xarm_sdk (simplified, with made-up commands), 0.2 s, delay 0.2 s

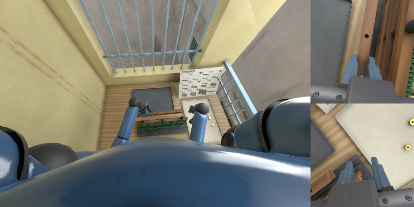R 368 -337 212, 28 -14 -95, -46 -89 -1, 38. L 395 -2 205, 0 -43 -90, -100 1 0, 21. Base. Camera 93 -6 988, 44 -4 -90, -10 -100 0
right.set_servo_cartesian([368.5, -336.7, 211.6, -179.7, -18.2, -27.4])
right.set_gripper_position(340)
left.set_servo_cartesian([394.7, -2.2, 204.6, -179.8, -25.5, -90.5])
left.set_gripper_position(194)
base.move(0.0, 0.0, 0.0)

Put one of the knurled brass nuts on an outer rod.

right.set_servo_cartesian([352.0, -412.6, 152.4, -179.9, -16.8, -36.8])
left.set_servo_cartesian([371.6, -13.0, 263.9, -179.9, -25.7, -90.5])
left.set_gripper_position(4)
base.move(0.2, 0.1, 0.0)
